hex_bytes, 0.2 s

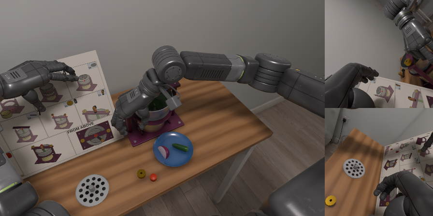R -73 514 379, 0 100 0, -96 0 -29, 36, tips 15 21 124, 23 72 126, 6 72 125, -10 40 66, -22 39 59. L -266 407 413, 18 87 46, -68 45 -58, 96, tips 15 12 123, 21 -106 124, 4 -106 125, -13 -107 122, -28 -104 102. Base. Camera 666, 2 75 67, 100 -2 0

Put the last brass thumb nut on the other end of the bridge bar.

96980D92D8027F66259F7800800800800800800800800800800800800800800800800800800800800800000800800800800800800800800800800800800800800800800800800
